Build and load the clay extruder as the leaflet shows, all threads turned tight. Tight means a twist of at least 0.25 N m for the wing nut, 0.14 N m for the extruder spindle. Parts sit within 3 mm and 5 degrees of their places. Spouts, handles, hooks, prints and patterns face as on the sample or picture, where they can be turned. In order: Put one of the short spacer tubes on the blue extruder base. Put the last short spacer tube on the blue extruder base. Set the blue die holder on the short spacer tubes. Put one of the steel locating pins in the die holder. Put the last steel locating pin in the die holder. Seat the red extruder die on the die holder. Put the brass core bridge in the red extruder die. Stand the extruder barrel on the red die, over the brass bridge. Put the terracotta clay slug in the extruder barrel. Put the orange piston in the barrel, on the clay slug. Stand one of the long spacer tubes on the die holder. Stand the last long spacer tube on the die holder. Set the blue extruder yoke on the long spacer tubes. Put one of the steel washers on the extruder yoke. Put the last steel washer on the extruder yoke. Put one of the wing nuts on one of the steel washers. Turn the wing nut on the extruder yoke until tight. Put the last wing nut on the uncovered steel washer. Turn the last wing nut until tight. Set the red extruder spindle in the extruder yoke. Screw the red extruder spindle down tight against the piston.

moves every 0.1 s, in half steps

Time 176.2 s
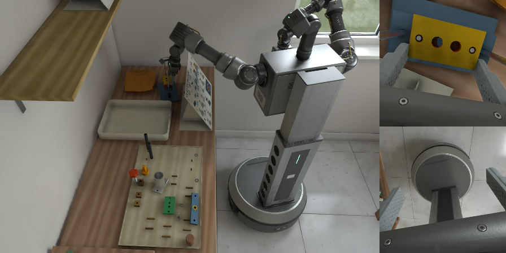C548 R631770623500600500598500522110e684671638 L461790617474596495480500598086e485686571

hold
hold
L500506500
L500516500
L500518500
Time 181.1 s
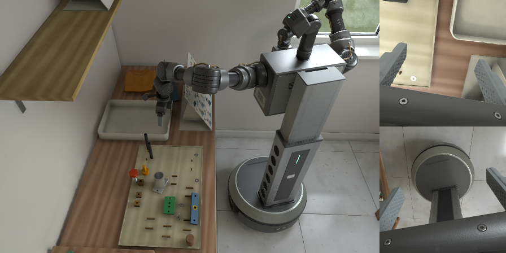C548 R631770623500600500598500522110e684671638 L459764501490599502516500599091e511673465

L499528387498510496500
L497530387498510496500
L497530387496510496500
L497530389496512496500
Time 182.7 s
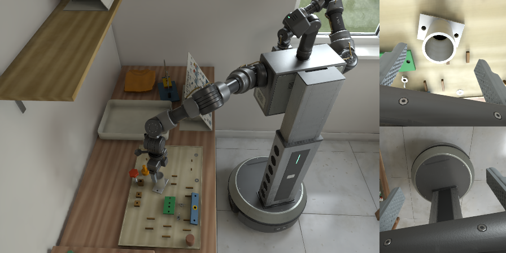C548 R631770623500600500598500522110e684671638 L458787438500600500537500593091e513688455

hold
L494512495500500500493
L491524493
L493538495500500500493
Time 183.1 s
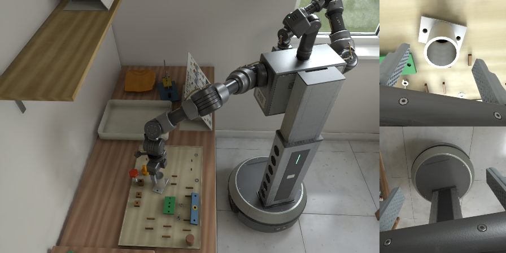C548 R631770623500600500598500522110e684671638 L457789437500600500537500593084e511690455

L496542498500500500493
L500536500500500500493
L500524500500500502493
L500512500500498502494
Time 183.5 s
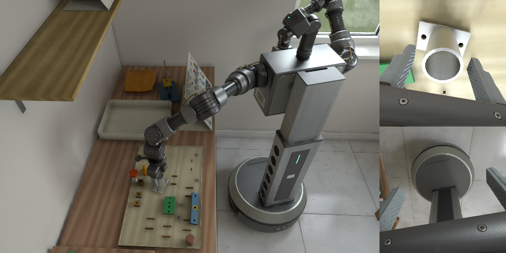C548 R631770623500600500598500522110e684671638 L456797437500600500537500593069e510695454

hold
hold
L502498500500502500496
hold
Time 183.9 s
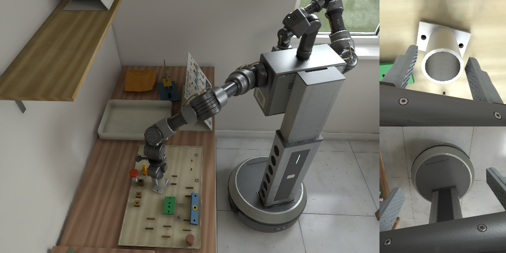C548 R631770623500600500598500522110e684671638 L456797437499600500537500593065e510696454

L500500500500500500496
L500500500
L500500500500500500496
hold
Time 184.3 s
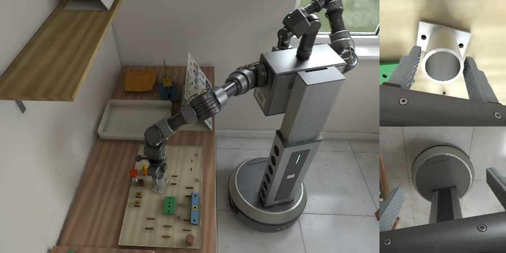C548 R631770623500600500598500522110e684671638 L456797437499600500537500593057e510696454

L500500500500500500496
hold
L500500500500500500496
hold
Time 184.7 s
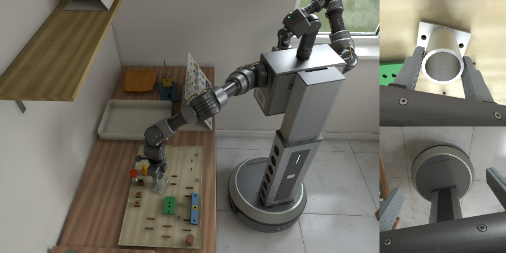C548 R631770623500600500598500522110e684671638 L456797437499600500537500593049e510696454

L500498500500500500496
hold
hold
L502500500
L502500500500500500496
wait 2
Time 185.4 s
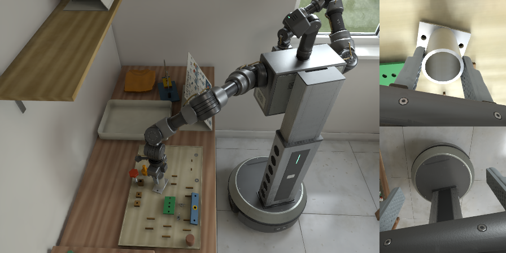C548 R631770623500600500598500522110e684671638 L456797437499600500537500593047e510696454

L500486502
L501470508
L502454518
L502446532500498500500
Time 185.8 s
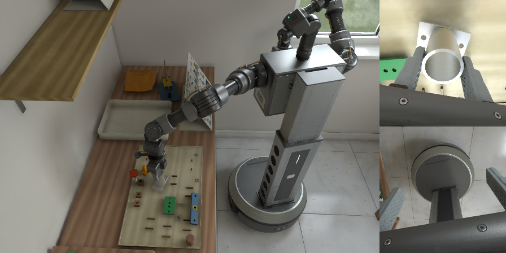C548 R631770623500600500598500522110e684671638 L457791439500600500537500593047e511692455

L504438557500494500500
L503436579500492500500
L503436595500492500500e515452514
L505440601500492498500e510460515
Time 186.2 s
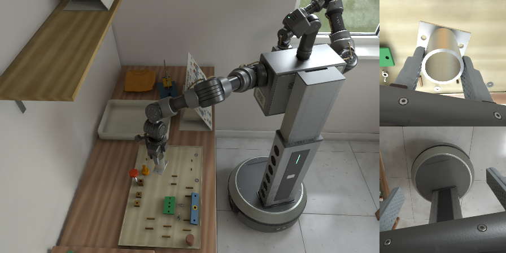C548 R631770623500600500598500522110e684671638 L457780452499600499532501595047e514682457

L504446605502492498500
L504450607502492500500
L504454607502490500500
L506456609500490500500
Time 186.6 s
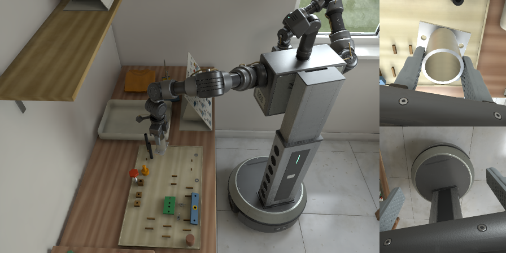C548 R631770623500600500598500522110e684671638 L458769476499600500526500597047e515675461

L505458611500490498500
L503460611502492500500
L504462609502492500500
L503462611502492500500
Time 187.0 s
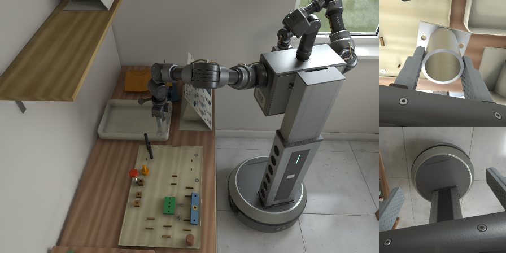C548 R631770623500600500598500522110e684671638 L459761498499600500520501598047e511670468

L505464611500492498500
L505464613500492498500
L505466613500490500500e460492550
L505466613502490500500
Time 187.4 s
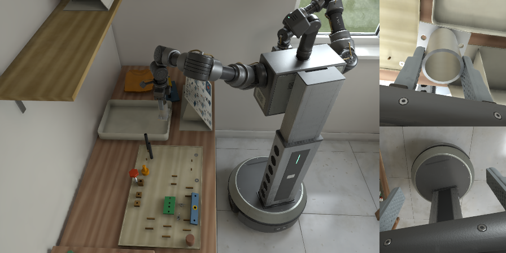C548 R631770623500600500598500522110e684671638 L460754521499600499513501599047e504666478

L505468611502492500500
L503468613502492500500
L503470613500492500500
L505470615500490500500
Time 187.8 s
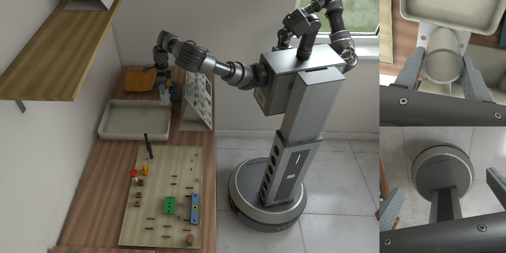C548 R631770623500600500598500522110e683671638 L460748543500600499508501600047e496664491

L505472615500490500500e478476590
L505472615502492500500e485474595
L505472615502492500500e489476597
L505472617502492500500e493480600
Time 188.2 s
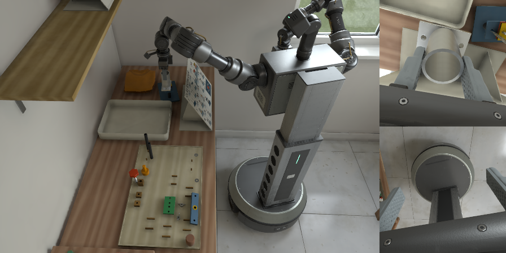C548 R631770623500600500598500522110e683671638 L461742567500600499501501600047e492660511

L505476613502492500500
L505476615502492500500
L505478617502490500500
L503478617500490500500
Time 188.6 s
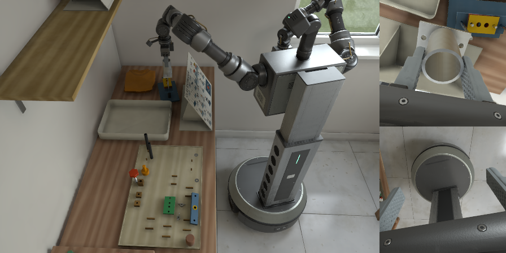C548 R631770623500600500598500522110e683671638 L462738590500600500495500600047e493657532

L503484615500492500500
L505488617502492500500
L504508607502492500500
L503530595502492500500
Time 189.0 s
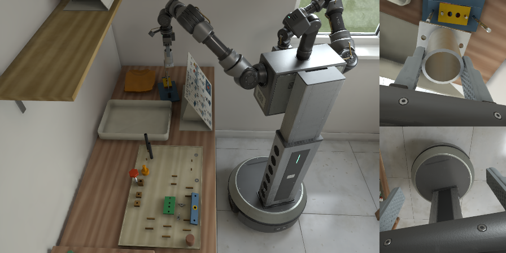C548 R631770623500600500598500522110e683671638 L463737610500600500490500599047e497657555

L499568558500492502500
L499596522502490502500
L498608498502490500500
L499602494502492500500
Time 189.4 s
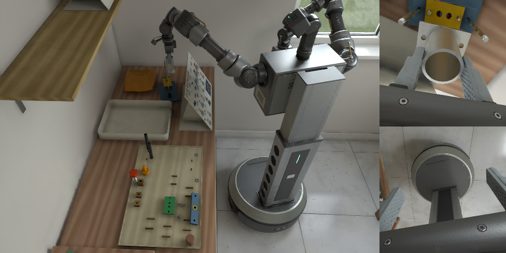C548 R631770623500600500598500522110e684671638 L463757617500600500482500598047e492667562

L498582496500494500500e468550500
L500554500
L502526500
L502508498
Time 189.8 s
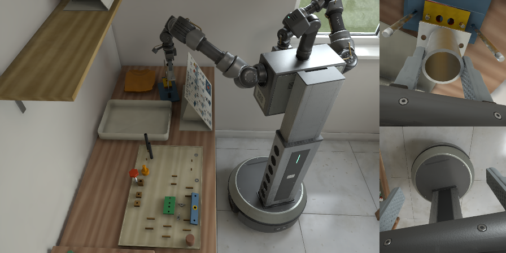C548 R631770623500600500598500522110e684671638 L463767618500600500481500598047e487674562

hold
hold
hold
L492502499
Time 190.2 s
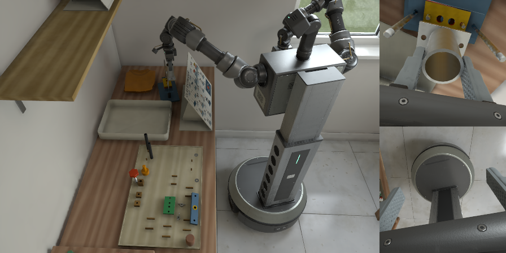C548 R631770623500600500598500522110e684671638 L463767617500600500481500598047e487674562

L486506496
L479512494
L473516493
L474514495
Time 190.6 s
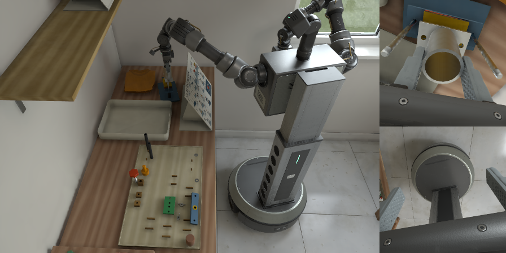C548 R631770623500600500598500522110e684671638 L458770616500600500480500598047e486676563

L480512498500500502500
L490508499
L498508498
L502508498
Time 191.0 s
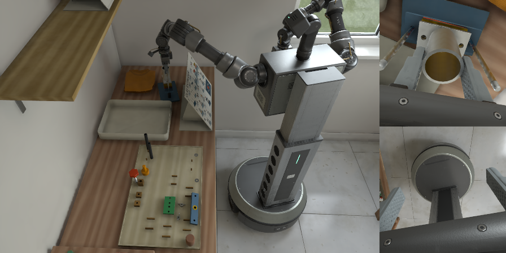C548 R631770623500600500598500522110e684671638 L456772616499600499480500598047e485678563

L500508498
L500508500
L500508502
L500506500
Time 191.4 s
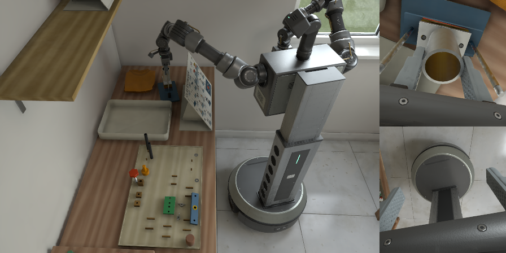C548 R631770623500600500598500522110e684671638 L456774616499600499480500598047e485679563

hold
hold
L500504500
L500510500
L500516500
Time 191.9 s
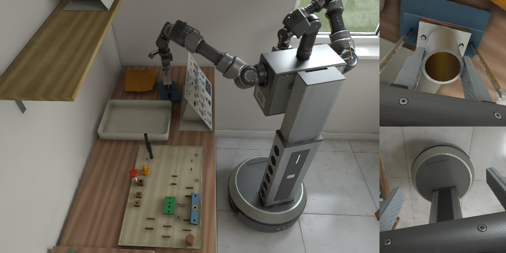C548 R631770623500600500598500522110e684671638 L456775616499600500480500598047e485680564

L500514498
L500508498
hold
hold
hold
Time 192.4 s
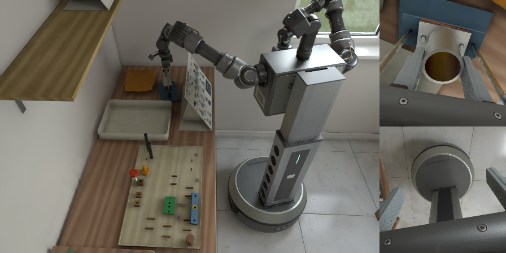C548 R631770623500600500598500522110e684671638 L456777616499600500480500598047e484681564

L500500500500500500510
hold
hold
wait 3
L500484500
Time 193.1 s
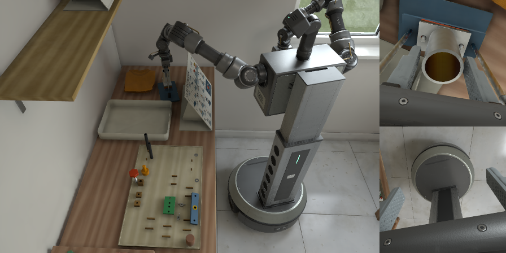C548 R631770623500600500598500522110e684671638 L456777616499600500480500598057e484681564

L500464500
L502440500
L502422498
L503404494
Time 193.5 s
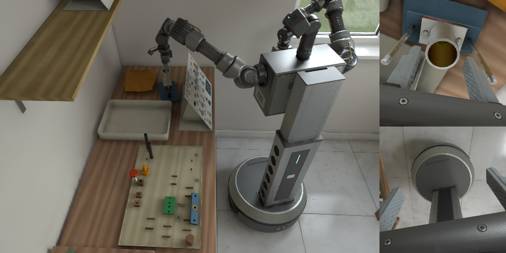C548 R631770623500600500598500522110e684671638 L456767616499600500480500598057e487675562

L502398484
L503418452
L504448414
L503476388500498500500
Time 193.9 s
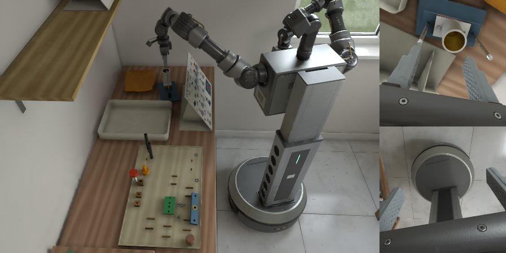C548 R632770623500600500598500522110e684671638 L457750607499600500481500598057e489666553

L504492378
L506504378
L507510382
L507514384e498504391
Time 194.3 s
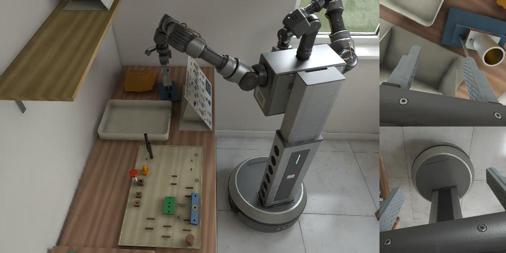C548 R631770623500600500598500522110e684671638 L458750586499600501480499598057e485666527

L507516384e508502396
L507518382498498500500e514506397
L507520384
L505520384
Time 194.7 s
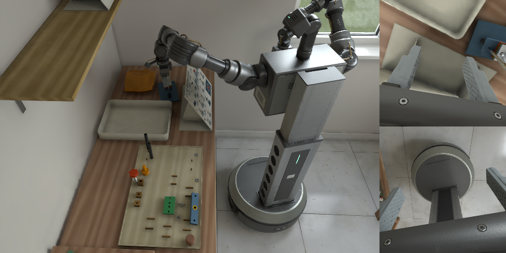C548 R631770623500600500598500522110e684671638 L459754560499600501479499598057e487668506

L505522384
L505522382
L507522386498498500500
L505524384
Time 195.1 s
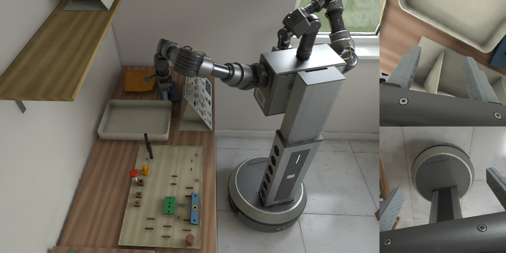C548 R631770623500600500598500522110e684671638 L460758537499600500479500598057e494669488

L505524386e543512424
L505526384
L507526386
L507526386500498500500
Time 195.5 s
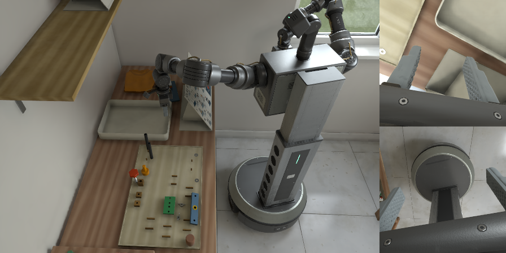C548 R631770623500600500598500522110e684671638 L461764514499600500478500598057e503672473

L507526386
L505526388
L505528386
L505528386
